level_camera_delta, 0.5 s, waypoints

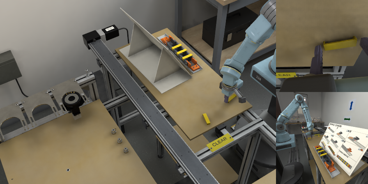R 332 1250 1099, 0 100 0, 76 0 65, 68. Base. Camera 1272, -5 73 68, 100 7 0

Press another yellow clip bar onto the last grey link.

R503509503500500500450 B500501500
